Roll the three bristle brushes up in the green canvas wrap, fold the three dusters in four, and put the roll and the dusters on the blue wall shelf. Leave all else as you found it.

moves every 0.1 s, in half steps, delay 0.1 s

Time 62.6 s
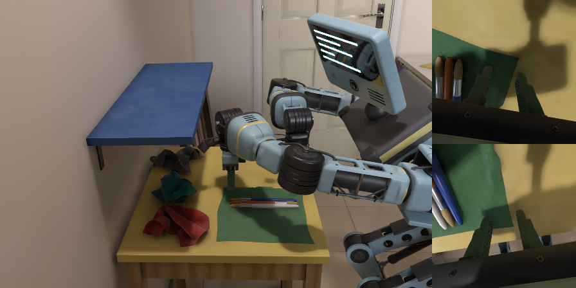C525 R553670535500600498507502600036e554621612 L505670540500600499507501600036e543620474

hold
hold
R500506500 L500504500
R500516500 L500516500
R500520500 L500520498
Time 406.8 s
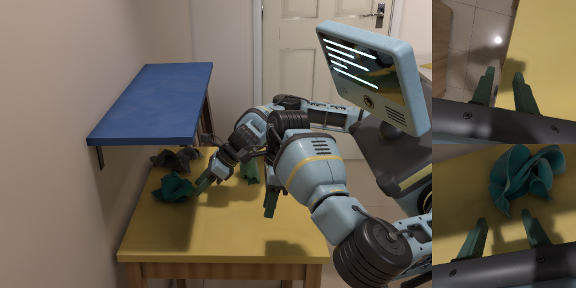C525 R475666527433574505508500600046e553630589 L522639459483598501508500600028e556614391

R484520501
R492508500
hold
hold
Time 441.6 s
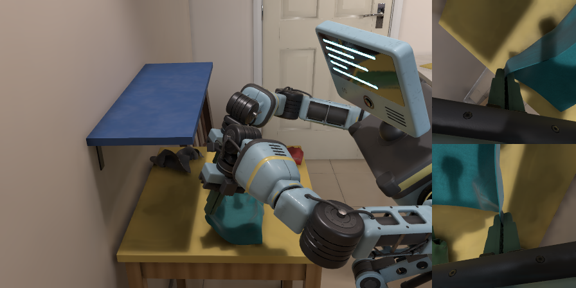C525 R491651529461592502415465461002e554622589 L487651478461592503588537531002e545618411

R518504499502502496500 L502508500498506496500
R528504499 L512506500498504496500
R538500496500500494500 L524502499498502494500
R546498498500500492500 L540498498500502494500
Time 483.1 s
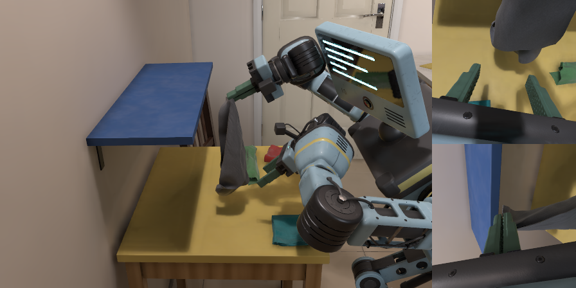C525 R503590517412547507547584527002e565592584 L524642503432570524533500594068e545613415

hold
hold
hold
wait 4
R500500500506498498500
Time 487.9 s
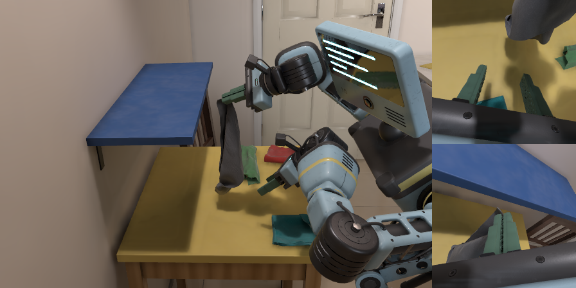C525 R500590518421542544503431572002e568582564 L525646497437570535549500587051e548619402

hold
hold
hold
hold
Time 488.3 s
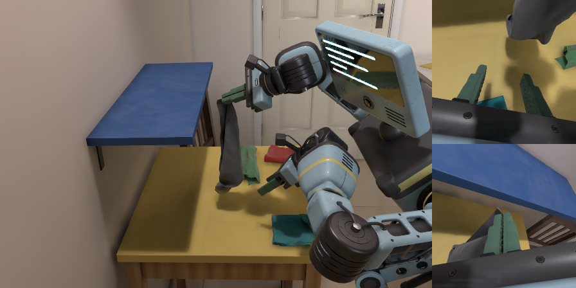C525 R500590518421542544503431572002e568582564 L525646497437570535549500587051e548619402

hold
hold
hold
hold
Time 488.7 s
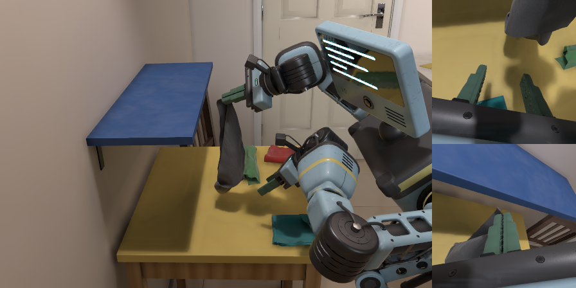C525 R500590518421542544503431572002e568582564 L525646497437570535549500587051e548619402

hold
R500500500494502500500
R500502500488504502500
R502502500480508507500e492510504
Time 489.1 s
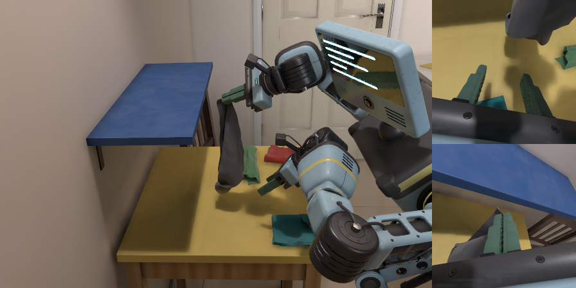C525 R500590518421543544504433574002e568583564 L525646497437570535549500587051e548619402

R502502500474510509500
R502504502470514509500
R502504502466514511500
R502504500464514511500
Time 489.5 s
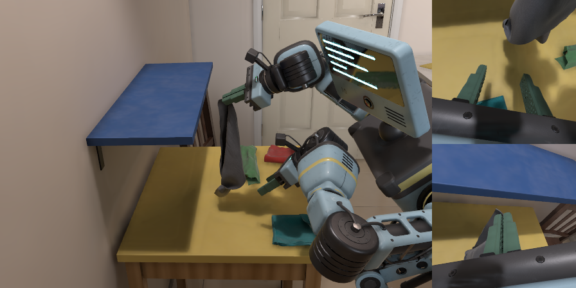C525 R500591518422546542515449585002e566584565 L525646497437570535549500587051e548619402

R502504500464514511500
R502504500464514511500
R502502500464514511500
R502502500464514511500
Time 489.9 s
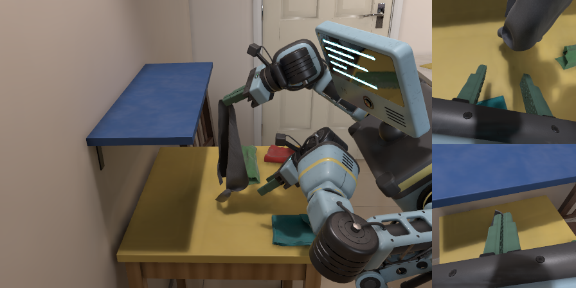C525 R501591518422550536529478593002e564587568 L525646497437570535549500587051e548619402

R502504500464514511500
R502502500466514511500
R500502500466514511500
R500502500464514511500
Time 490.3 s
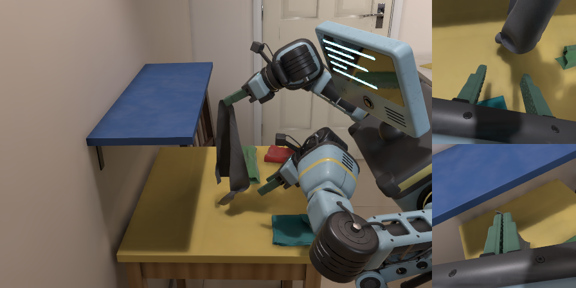C525 R501592518421552532540505592002e563589570 L525646497437570535549500587051e548619402

R500504502464514509500
R502504502466516507500
R502504502466518505500
R502504500466520505500
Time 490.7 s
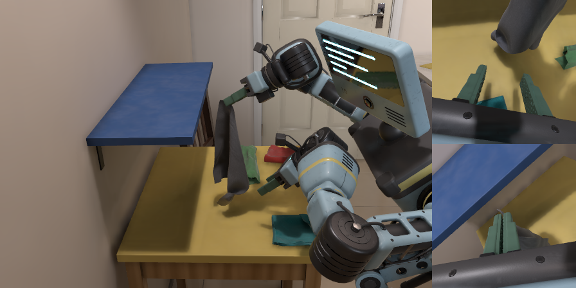C525 R501593518421555527549531582002e562592572 L525646497437570535549500587051e548619402

R502504502466520503500
R502506502466520503500e490518500
R502504502466520505500
R500504502466520505500
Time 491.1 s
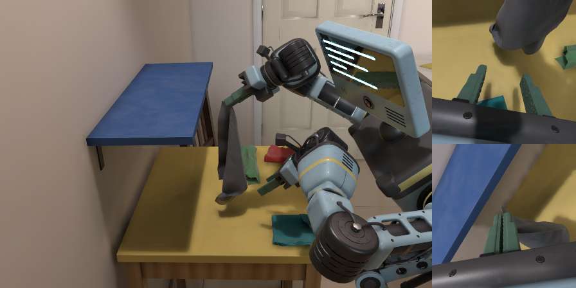C525 R502594518423559524559551563002e560595572 L525646497437570535549500587051e548619402

R500504502466520503500
R502504504464520503500
R502504502466518505500
R500504502466518505500
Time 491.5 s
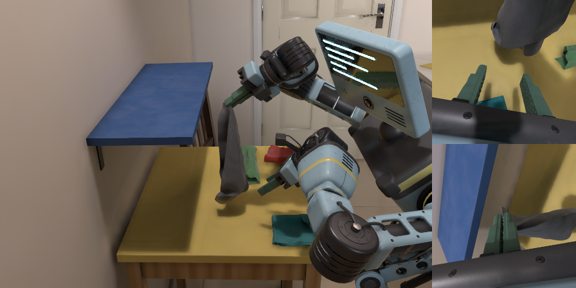C525 R502595519424562520564566539002e558598573 L525646497437570535549500587051e548619402

R500504500466520503500e498508510
R500504500466520503500e502498510
R502502500466520505500
R502502502466520503500
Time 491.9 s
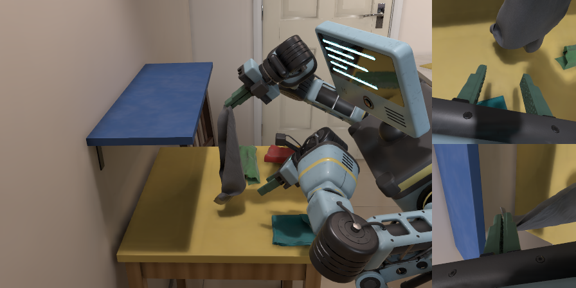C525 R502595519424564516566574515002e558599575 L525646497437570535549500587051e548619402

R500504504466520503500
R500502502468522501500e498506504
R500502502470524501500e504492504
R500502500470526499500
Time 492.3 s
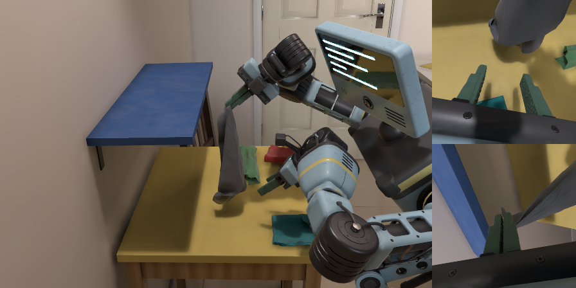C525 R502596519426566512564575486002e558601576 L525646497437570535549500587051e548619402

R500502502470526499500
R500504502470524499500
R500504502470524501500e502496506
R500502502470526501500e508488512
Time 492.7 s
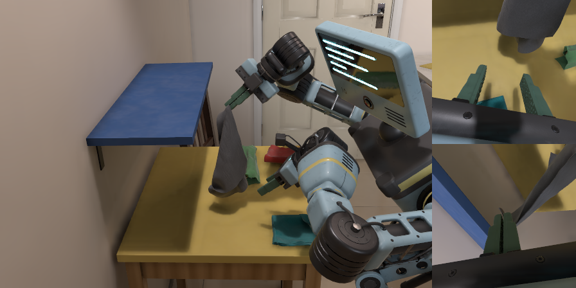C525 R502597519428568511559569458002e557601576 L525646497437570535549500587051e548619402

R500500502470526499500
R498502502470526499500
R498504502470524501500
R498502500468524501500e498504504
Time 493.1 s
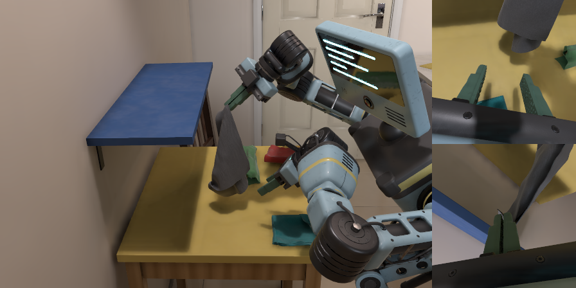C525 R502597520429570509546555430002e558601577 L525646497437570535549500587051e548619402

R500500500470524499500e506490508
R500500502474522499500
R498502502478520501500
R498502500482514501500 L500500500
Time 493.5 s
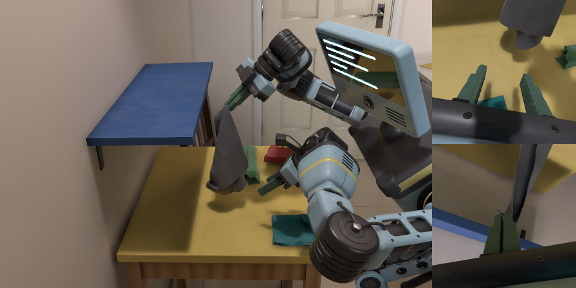C525 R502597520431572506535541416002e558600578 L525646497437570535549500587051e548619402

R500500500488508500500
R500500500494504500500
hold
hold
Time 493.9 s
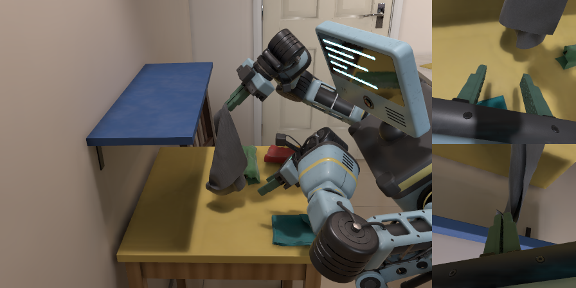C525 R502597520431572505530535411002e558601579 L525646497437570535549500587051e548619402

R500500500
hold
hold
hold
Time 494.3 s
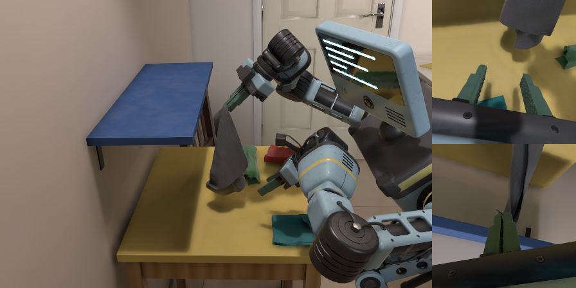C525 R502597520431572505530535411002e558601579 L525646497437570535549500587051e548619402

hold
hold
hold
hold
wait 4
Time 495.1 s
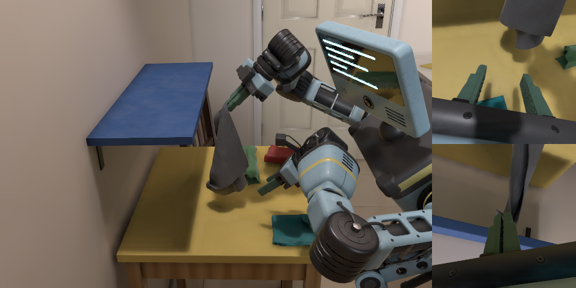C525 R502597520431572505530535411002e558601579 L525646497437570535549500587051e548619402

hold
hold
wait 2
L500496504502496502497
L498494508502490504496
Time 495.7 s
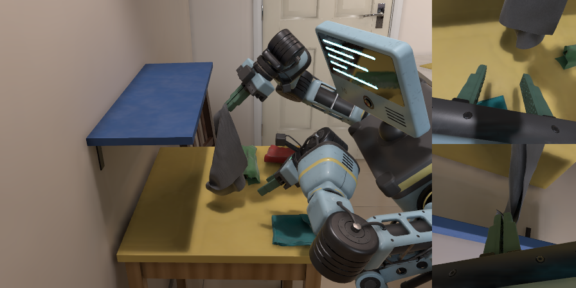C525 R502597520431572505530535411002e558601579 L525646497437570535549500587051e548619403

L499490514502482506500
L499488518502476506500
L499486522502474508500
L497484526502472510496e489470569
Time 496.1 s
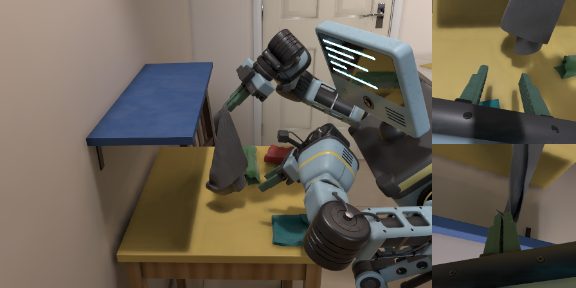C525 R502597520431572505530535411002e558601579 L525644500430566527536500593047e545615413

L497484528502470510500e491470576
L499486530502470510500e493474576
L497486532502470510500e497476580
L495486534502470510495e501476580
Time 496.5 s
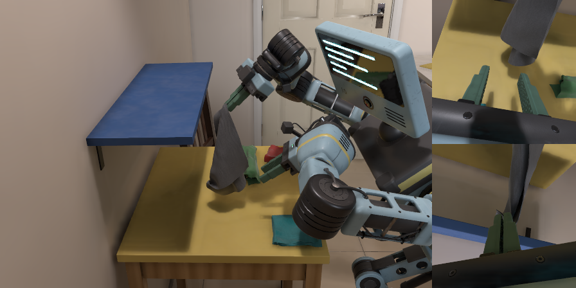C525 R502597520431572505530535411002e558601579 L524641506421561511515501599043e544609429

L491486536500470512500e509468582
L489488536500470512500e517462581
L487490535500474510500e517474573
L487490531500480510500e512488558
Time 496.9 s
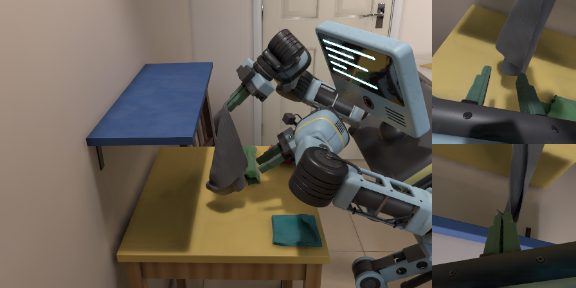C525 R502598520431572505530535411002e558601579 L523638513416555495495501600038e545604442

L489494522500486506500e510494544
L493496516500490504497e507498532
L496498508500494502500
hold
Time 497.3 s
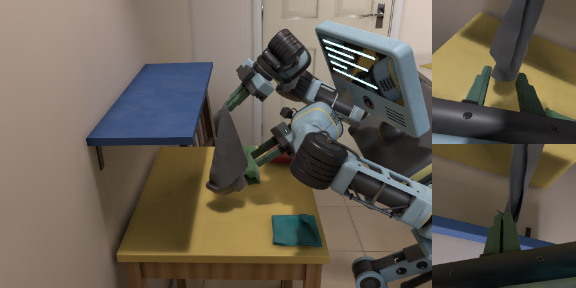C525 R502598520431572505530535411002e558601579 L520637519415550484482500598035e548602453

hold
hold
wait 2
L496502498
L492506498500498500497
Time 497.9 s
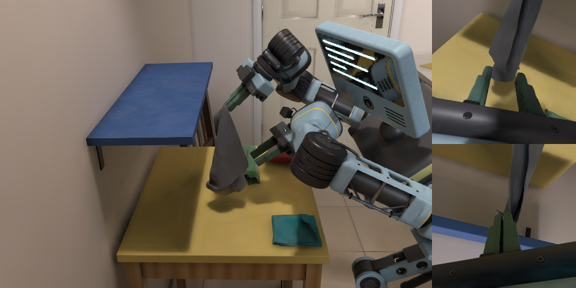C525 R502597520431572505530535411002e558601579 L520637519415550484481500598035e548602453

L488510496
L484512497500498500500
L482512495500496500500
L482514497500496500496
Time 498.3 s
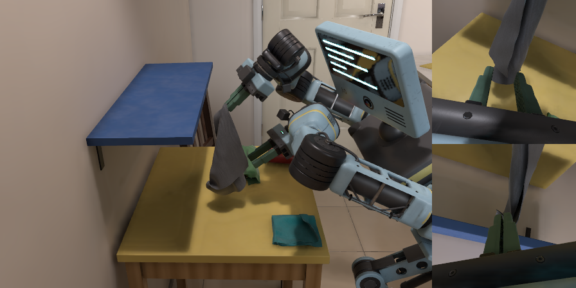C525 R502597520431572505530535411002e558601579 L517639518415550482480500598032e547604452

L482514497
L482512497498498500500
L486508497500496500500
L492506498
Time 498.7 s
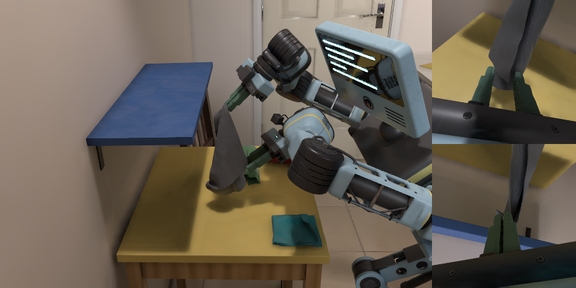C525 R502597520431572505530535411002e558601579 L514641517416550481478500597028e546606452

hold
hold
hold
hold
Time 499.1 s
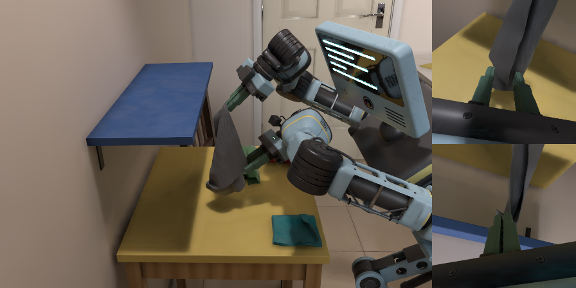C525 R502597520431572505530535411002e558601579 L513642517416550480477500597028e546606452

hold
L500500500500500500493
hold
L500500500500500500497
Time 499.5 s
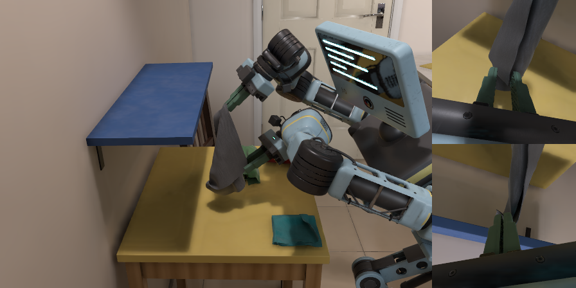C525 R502597520431572505530535411002e558601579 L513642517416550480477500597021e546606452

hold
L500500500500500500493
hold
L500500500500500500496
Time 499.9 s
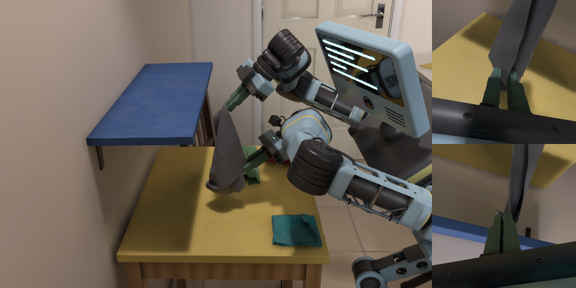C525 R502597520431572505530535411002e558601579 L513642517416550480477500597011e546606452

hold
L500500500500500500497
hold
hold
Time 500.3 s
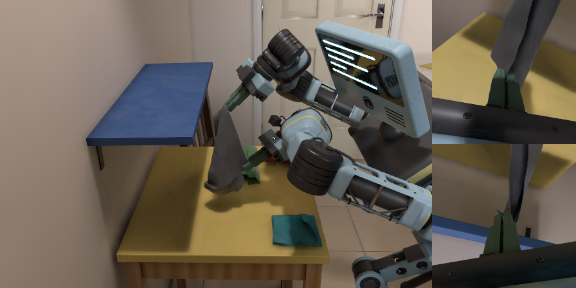C525 R502597520431572505530535411002e558601579 L513642517416550480477500597002e546606452

hold
hold
L500500500500500500504
hold
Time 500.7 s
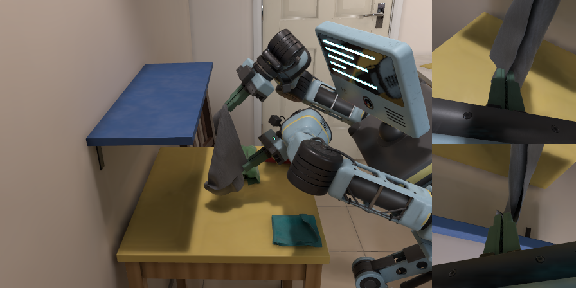C525 R502597520431572505530535411002e558601579 L513642517416550480477500597002e546606452

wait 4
R500500502502498500500 L502500496498504500500
R502502502506496498500 L504500488496512498500
R504504502508492498500 L505500482496518494500
R504506502510488498500 L507496476496522492500e498488448
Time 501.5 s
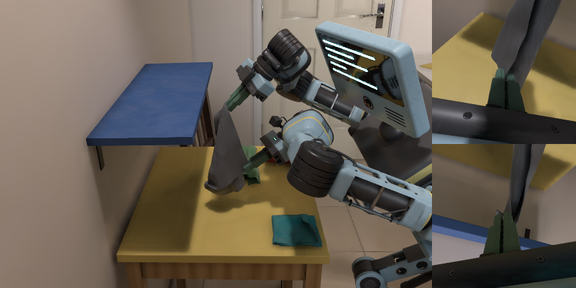C525 R502598520431572505533538413002e558601579 L513642515415551485484502599002e545606447

R504506506512486498500 L509494474496528492500
R506508506514486497500 L509492470494530492500
R506508506514486497500 L507490470494532492500
R504508506514484495500 L505488470494532490500
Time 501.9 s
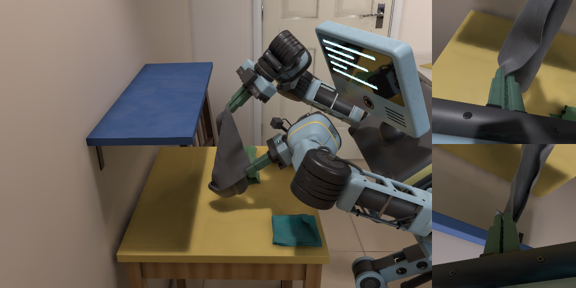C525 R503599521432573505541544420002e558601580 L515641509417555499503506600002e545604436

R506508506514484495500 L503486472494532490500
R506508506516484497500 L503488472492530490500
R506508508516484497500 L501486470488528492500
R508508508516482495500 L499482468482524493500e508510452
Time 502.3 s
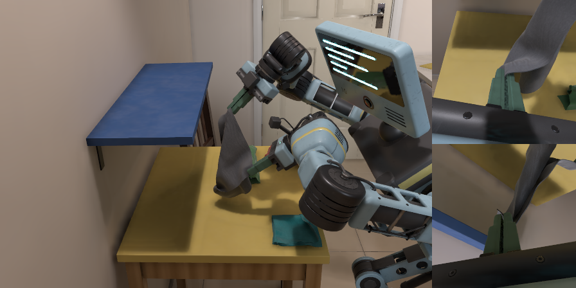C525 R505601523433574505552552433002e559601583 L516638502423562516529512595002e547605417

R508508508516482495500 L497478468478522495500e508506462
R508510508516482495500 L495476468476522495500e513496465
R508510508516480495500 L493470468474522495500e515488471
R508508508516480495500 L493466468474520495500e509496480
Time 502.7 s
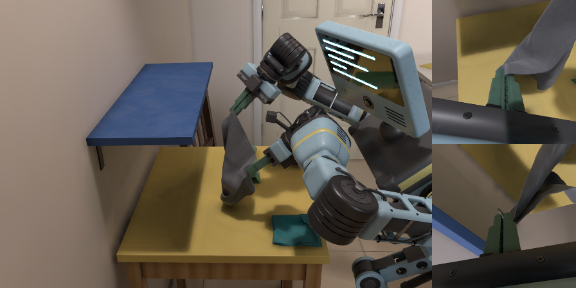C525 R506603525435576505563557447002e559602585 L515632495428568517545526585002e550605409

R508508508516482495500 L493466470474520495500e503504486
R508510508516482495500 L491468470474520495500
R508510506516480495500 L491466474474520495500
R510510506516478495500 L493464476474520495500
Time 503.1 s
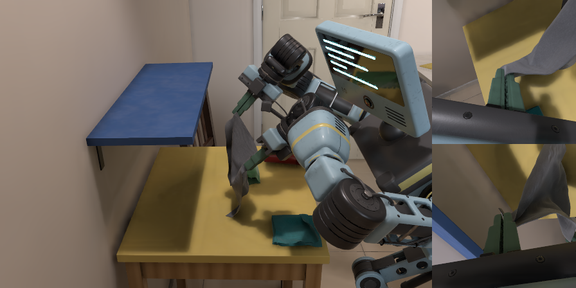C525 R508605526437577505570560461002e560602587 L513626490433572515557538573002e551605407

R510510506518478495500 L493464478474520495500
R510510506518478493500 L491464478474520495500
R510510506518478493500 L491462478474520495500
R510510506518478495500 L491462480474520495500
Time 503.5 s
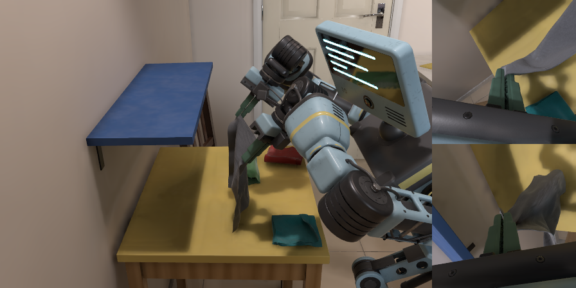C525 R510607527440580505578560484002e560602589 L511617485438578510570549553002e553599407

R510510504516480495500 L491464484476518497500
R508510504512482496500 L492470488480514497500
R506508502508486498500 L494478492486510499500
R504504502506492500500 L496486494490508498500
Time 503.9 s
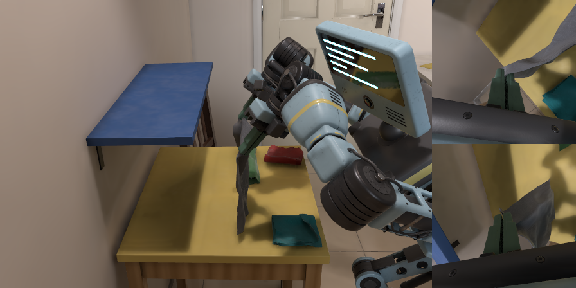C525 R512609528441581504581559500002e561603591 L509611482441581505576553537002e554596409

R502500500504496500500 L498492498
R500500500
L500500500
hold
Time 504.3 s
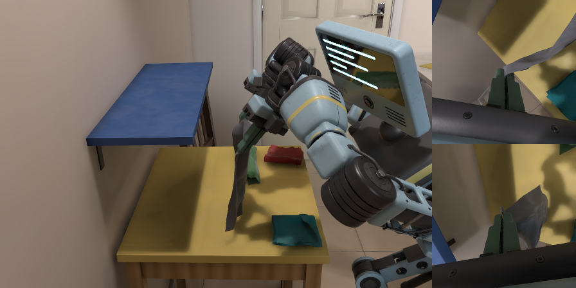C525 R512610528441581504581559503002e561603591 L509609482441581504577554535002e554595409

hold
hold
hold
hold
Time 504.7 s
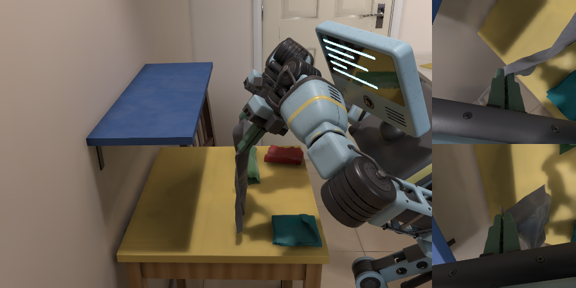C525 R512610528441581504581559503002e561603591 L509610482441581504577554535002e554595409

hold
hold
hold
hold
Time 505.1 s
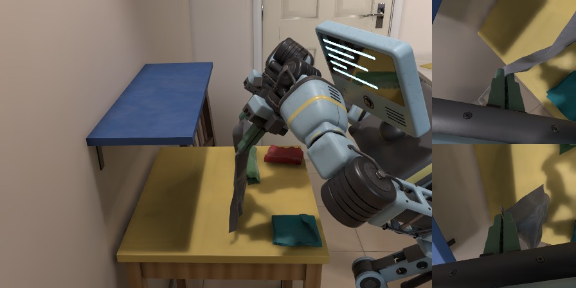C525 R512610528441581504581559503002e561603591 L509610482441581504577554535002e554595409

hold
hold
hold
hold
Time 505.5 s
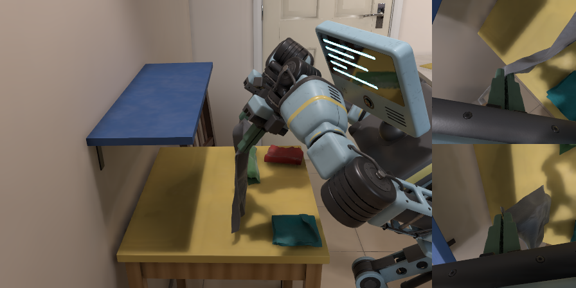C525 R512610528441581504581559503002e561603591 L509610482441581504577554535002e554595409

hold
hold
hold
hold
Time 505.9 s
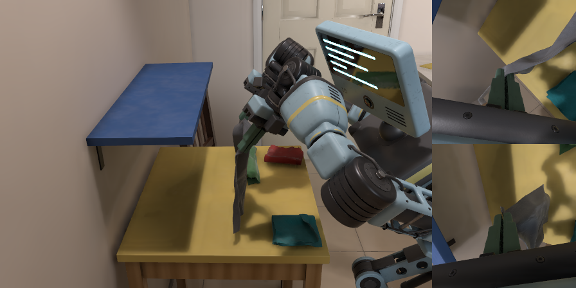C525 R512610528441581504581559503002e561603591 L509610482441581504577554535002e554595409

hold
hold
hold
hold
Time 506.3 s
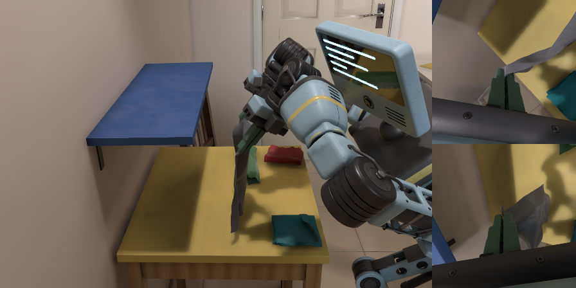C525 R512610528441581504581559503002e561603591 L509610482441581504577554535002e554595409

hold
hold
hold
R490500502502498502500 L488500500500500502500
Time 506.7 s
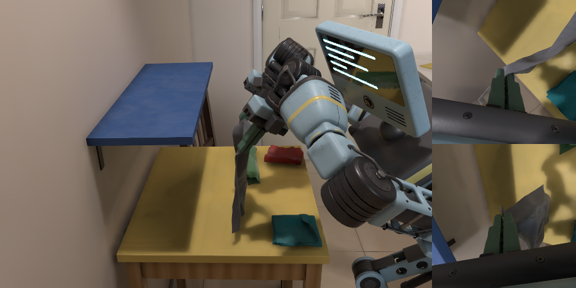C525 R512610528441581504581559503002e561603591 L509610482441581504577554535002e554595409

R476498505504496506500 L476498501502500506500
R462500510506494510500 L462500502502498510500
R452498510509492514500 L452500500505496514500e498504500
R446498512509490514500 L446498500505496516500
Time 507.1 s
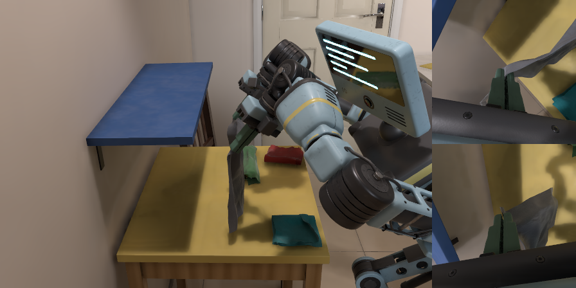C525 R505609530436577505577563509002e561604591 L502610482436577505573558537002e554597410

R446498512509490514500 L446496500505496516500e488518504
R446498512509492516500 L446498500505498514500e480530509
R448500510511492514500 L448500502505498514500
R460500508508494510500 L460500500502498512500
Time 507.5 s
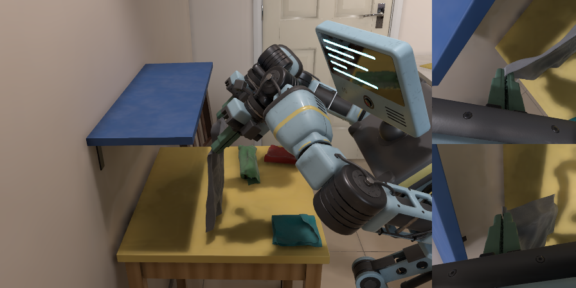C525 R494609532429570506569570518002e560606592 L490609482429570506565564541002e551601411

R476498505504496508500 L474498499500498508500
R490498502 L488498500500498504500
R496500500500498502500
R500500500
